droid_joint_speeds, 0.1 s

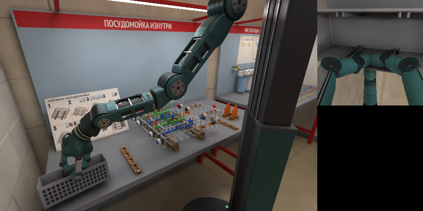R joints -37 34 48 -20 -32 -145, 563 346 100, 16 18 -97, -94 -28 -21, 0, tips 0 -7 150, 6 4 149, -9 5 151. Torso joints 828. Base. Camera 161 680 505, 25 -91 -34, -97 -25 -4

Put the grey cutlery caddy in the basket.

[0.00, 0.01, 0.02, 0.01, -0.03, -0.01, 0.85, 0.000, 0.022, -0.031, -0.032, -0.021, -0.042, 0.030, -0.020, -0.040, 0.000, 0.000, 0.000, 0.00]
